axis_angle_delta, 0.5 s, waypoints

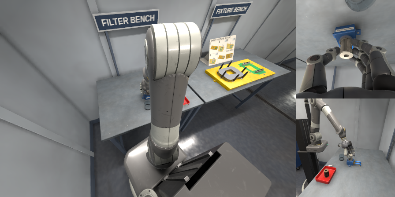R 510 -227 949, 36 -18 -91, 45 89 0, 35, tips 0 -28 176, 30 24 178, 0 30 179, -30 24 178. Camera 3 114 1569, 53 -35 -77, -56 -83 0

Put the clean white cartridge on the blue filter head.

position: 0.0 0.0 -0.6; rotation: -0.56 -0.82 0.16 0.1; gripper: 3.8; thumb: 0.0 -0.3 0.0; index: 0.0 0.3 0.0; middle: 0.0 0.2 0.0; ring: 0.0 0.3 0.0
